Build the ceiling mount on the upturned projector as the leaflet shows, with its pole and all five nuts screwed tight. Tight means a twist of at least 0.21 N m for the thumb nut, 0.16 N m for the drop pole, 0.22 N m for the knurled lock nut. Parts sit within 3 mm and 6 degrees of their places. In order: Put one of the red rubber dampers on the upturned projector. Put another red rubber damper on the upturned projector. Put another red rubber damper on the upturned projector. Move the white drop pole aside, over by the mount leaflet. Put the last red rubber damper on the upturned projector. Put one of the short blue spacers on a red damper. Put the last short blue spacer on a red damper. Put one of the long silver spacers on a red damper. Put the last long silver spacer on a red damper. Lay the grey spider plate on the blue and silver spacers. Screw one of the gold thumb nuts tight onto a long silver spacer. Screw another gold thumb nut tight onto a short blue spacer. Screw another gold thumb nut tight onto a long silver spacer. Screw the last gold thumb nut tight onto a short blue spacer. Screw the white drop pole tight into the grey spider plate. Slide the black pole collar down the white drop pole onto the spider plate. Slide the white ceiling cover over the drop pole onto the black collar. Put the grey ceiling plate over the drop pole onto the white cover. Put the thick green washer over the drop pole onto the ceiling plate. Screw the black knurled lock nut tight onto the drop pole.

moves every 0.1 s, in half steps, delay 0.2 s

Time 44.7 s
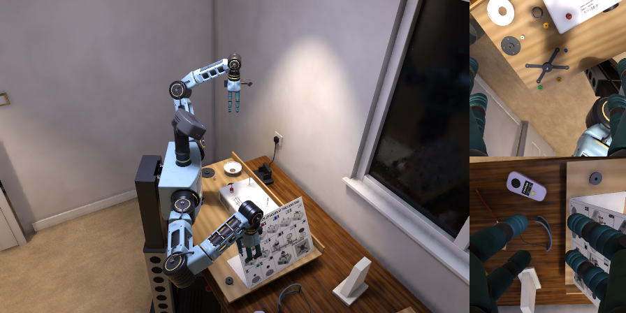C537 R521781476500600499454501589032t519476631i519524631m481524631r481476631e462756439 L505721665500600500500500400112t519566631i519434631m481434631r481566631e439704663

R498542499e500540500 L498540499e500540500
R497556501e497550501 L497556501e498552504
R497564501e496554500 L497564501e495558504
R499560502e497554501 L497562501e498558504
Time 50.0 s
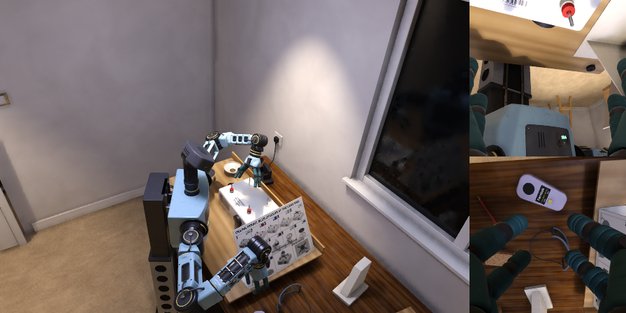C537 R530812463500600499454501589032t519476631i519524631m481524631r481476631e470787426 L527811615474587458579494439112t519566631i519434631m481434631r481566631e483792679

Re498498499 L525518425551434494500e591470450
L522512435544440486500e578466449
L516510445537446482500e563462452
L512506457531452481500e550466459
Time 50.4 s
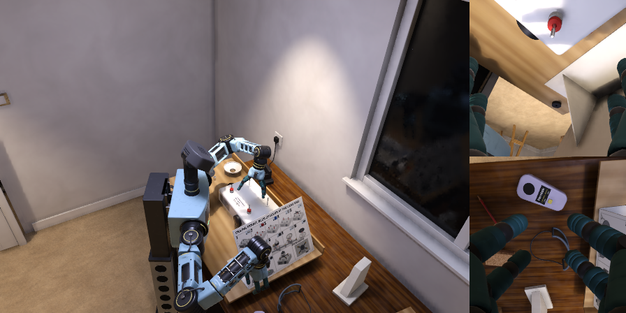C537 R530812463500600499454501589032t519476631i519524631m481524631r481476631e470787426 L532815602482596479596513474112t519566631i519434631m481434631r481566631e501790671

L509504466524462481500e540472465
L506502476518472485500e529476472
L503502486510482490500
hold
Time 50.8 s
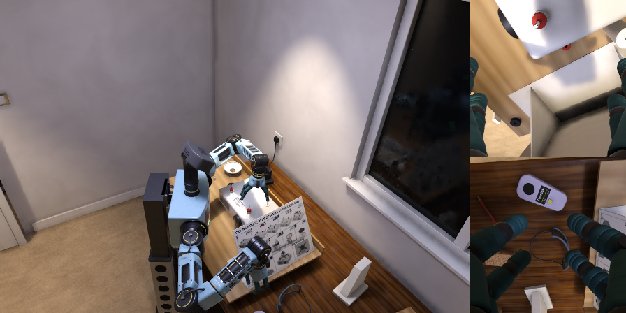C537 R530812463500600499454501589032t519476631i519524631m481524631r481476631e470788426 L535817594495600496600505504112t519566631i519434631m481434631r481566631e510785664

hold
hold
hold
hold
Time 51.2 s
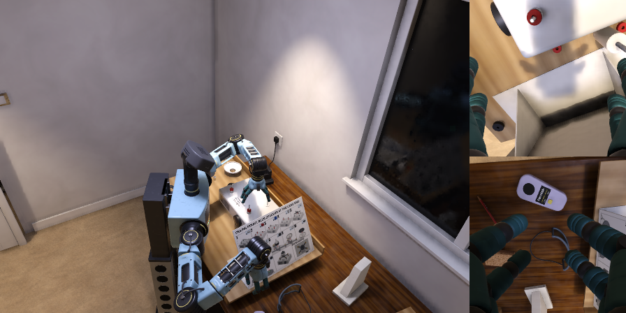C537 R530812463500600499454501589032t519476631i519524631m481524631r481476631e470787426 L536817592500600500599500512112t519566631i519434631m481434631r481566631e512783662

hold
L497498501
L496498503
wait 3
L502520492501496498500t500495500i500505500m500505500r500495500
L510544482499490497500t500488500i500512500m500512500r500488500
L518578471499484497500t500488500i500512500m500512500r500488500
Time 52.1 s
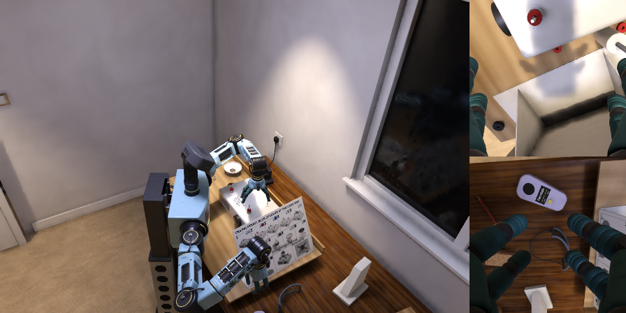C537 R530812463500600499454501589032t519476631i519524631m481524631r481476631e470787426 L536817592500600500599500512112t519566631i519434631m481434631r481566631e512783662

L524602461498476499500t500489500i500511500m500511500r500489500
L529620455500470500500t500489500i500511500m500511500r500489500
L531630451500466500500t500489500i500511500m500511500r500489500
L530632453499468497500t500489500i500511500m500511500r500489500
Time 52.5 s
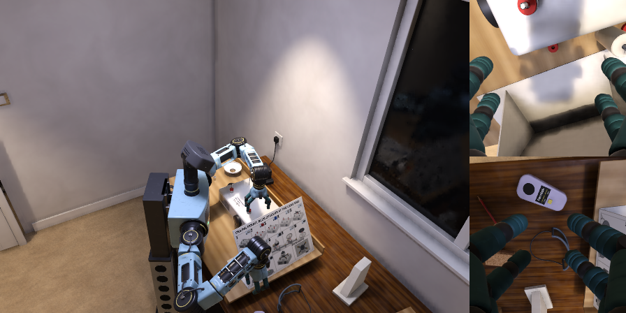C537 R530812463500600499454501589032t519476631i519524631m481524631r481476631e470787426 L539830587500600500598500521087t519551631i519448631m481448631r481552631e515787660

L526628457499470497500t500489500i500511500m500511500r500489500
L516608470497478496500t500489500i500511500m500511500r500489500e515544472
L509586484497486496500t500488500i500511500m500511500r500489500e507532483
L501554494t500489500i500512500m500512500r500488500
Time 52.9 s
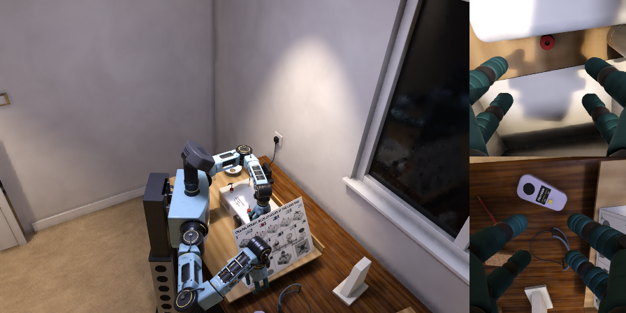C537 R530812463500600499454501589032t519476631i519524631m481524631r481476631e470787426 L544851580499600501592500538060t519537631i519461631m481461631r481539631e520795653

Lt500494500i500511500m500511500r500489500
Lt500496500i500506500m500506500r500494500
Lt500497499i500503499m500503499r500497499
L499500502500500500500t500499499i500502499m500502499r500498499
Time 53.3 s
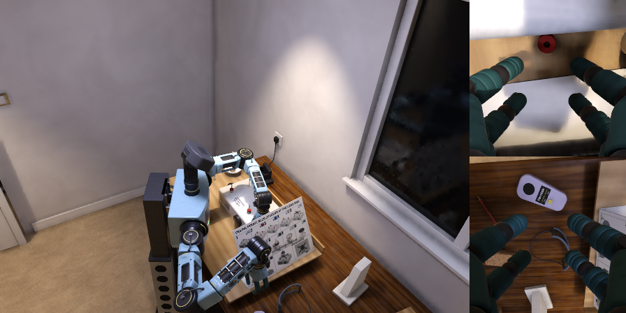C537 R530812463500600499454501589032t519476631i519524631m481524631r481476631e470787426 L545859578500600500591500542036t519526631i519473632m481473632r481527632e521799651

hold
Li500501500m500501500r500499500
L496506503500502500500
L495518504500506500500
L494530503499508502500
L495538504499508502500
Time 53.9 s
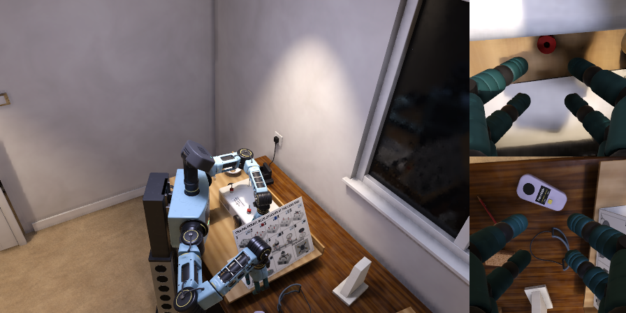C537 R530812463500600499454501589032t519476631i519524631m481524631r481476631e470787426 L545860578500600500591500542032t519524631i519476631m481476631r481524631e521800651

L496544503
L497546501
L497544501
L497542501
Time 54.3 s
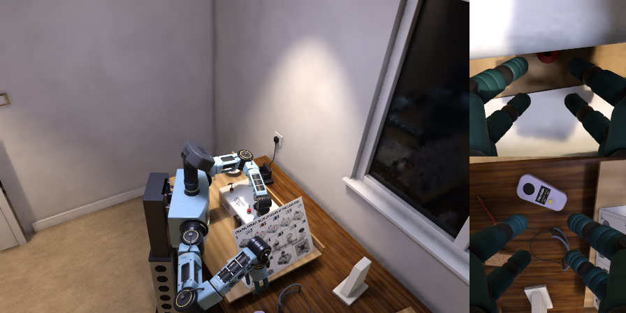C537 R530812463500600499454501589032t519476631i519524631m481524631r481476631e470787426 L544866578499600500592501538032t519524631i519476631m481476631r481524631e521802651

L498534504
hold
hold
hold
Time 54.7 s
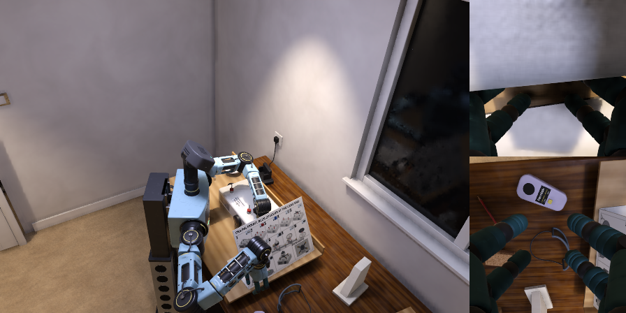C537 R530812463500600499454501589032t519476631i519524631m481524631r481476631e470787426 L544873578499600500592501538032t519524631i519476631m481476631r481524631e521805650

Lt500495500i500506500m500506500r500495500
Lt500489500i500512500m500512500r500489500
Lt500489500r500489500
Lt500498500i500506499m500505499r500494499
L499502502t500491496i500518492m500515493r500484493
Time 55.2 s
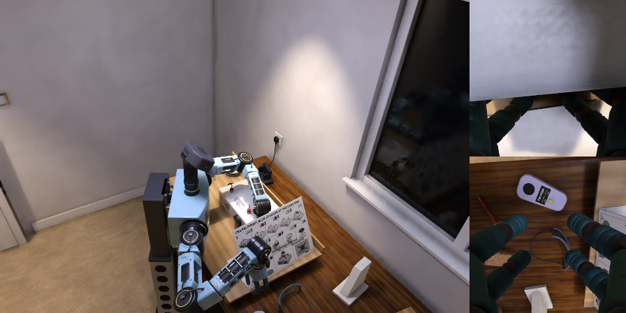C537 R530812463500600499454501589032t519476631i519524631m481524631r481476631e470787426 L544873579500600500592500538023t519519631i519480631m481481631r481520631e520805650

Lt500483491i500528485m500524486r500476486
Lt500480490i500531483m500525485r500475485
Lt500480490i500531482m500520487r500480487
Li500532481m500520487
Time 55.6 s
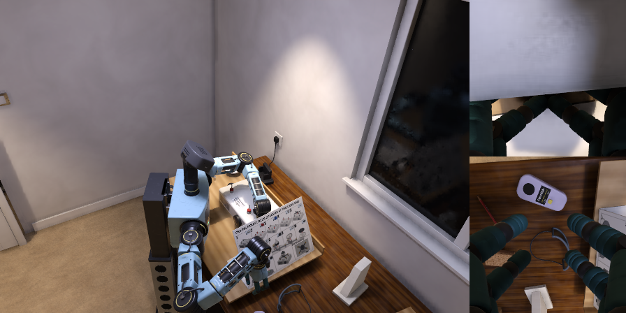C537 R530812463500600499454501589032t519476631i519524631m481524631r481476631e470787426 L544873579499600500592501538015t519516630i519484630m481494627r481506627e520805650

hold
hold
L499474502499502497500
L498444504
L501402510
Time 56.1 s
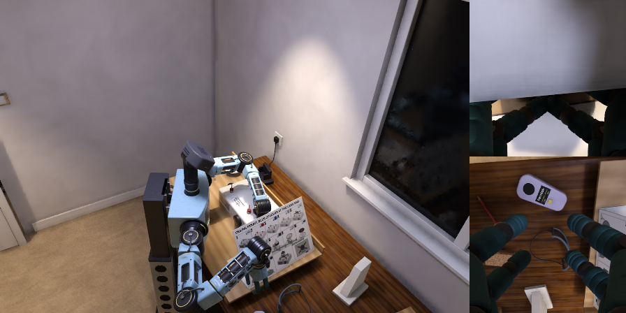C537 R530812463500600499454501589032t519476631i519524631m481524631r481476631e470787426 L544873579499600500592501538014t519515630i519485630m481495626r481505626e520805650

L506374519
L516360538
L525358559502500501500
L535370585
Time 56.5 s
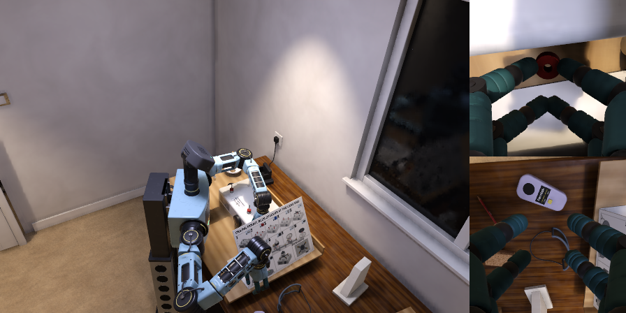C537 R530812463500600499454501589032t519476631i519524631m481524631r481476631e470787426 L545858580501600499593499537014t519515629i519484630m481495626r481505626e520800653

Re503502499 L544386606e457450549
L551406619e453458549
L550424621
L542462598
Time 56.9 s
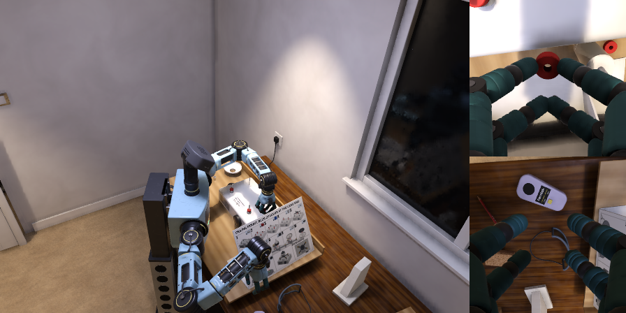C537 R530812463500600500454501589032t519476631i519524631m481524631r481476631e470787426 L551838593501600500593499537014t519515629i519484630m481495626r481505626e515792660

L529498568
L516516538
hold
hold
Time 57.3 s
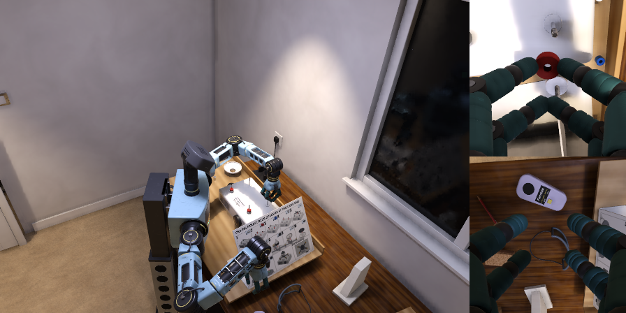C537 R530812463500600499454501589032t519476631i519524631m481524631r481476631e470788426 L558832608500600500593500537014t519515629i519484630m481495626r481505626e509788666

hold
hold
L492502514
L488504526
L488508526
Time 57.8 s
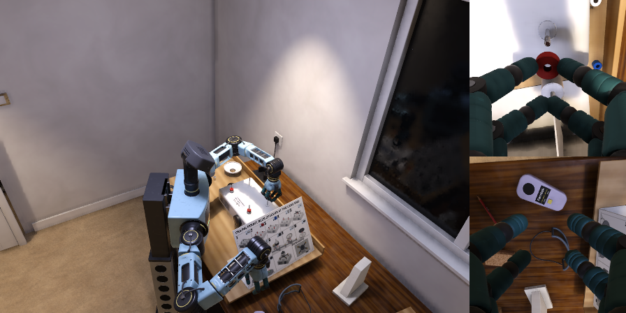C537 R530812463500600499454501589032t519476631i519524631m481524631r481476631e470788426 L558833610500600500593500537014t519515629i519484630m481495626r481505626e508789666

L491510516
L496512507
L497514501
L497520501
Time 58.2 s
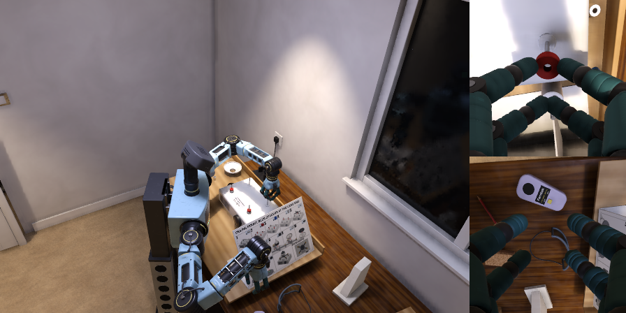C537 R530812463500600499454501589032t519476631i519524631m481524631r481476631e470788426 L557835613500600500593500537014t519515629i519484630m481495626r481505626e505789668

L497526501
L497540501
L499554502
L499562502
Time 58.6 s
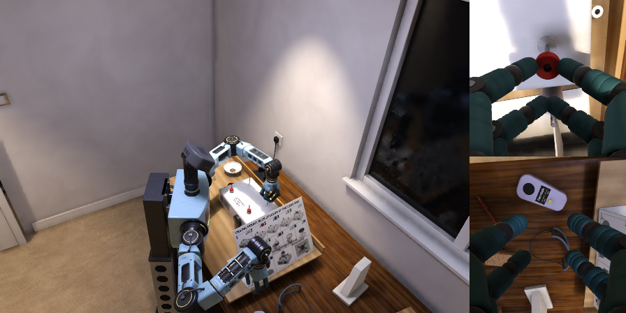C537 R530812463500600499454501589032t519476631i519524631m481524631r481476631e470788426 L557838613500600500593500537014t519515629i519484630m481495626r481505626e505790669

L499560502
L497546501
L496530503
hold
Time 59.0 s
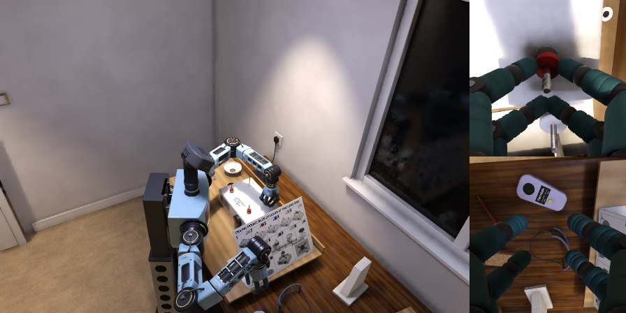C537 R530812463500600499454501589032t519476631i519524631m481524631r481476631e470788426 L557848613500600500593500537014t519515629i519484630m481495626r481505626e505793669

hold
hold
L499502502
hold
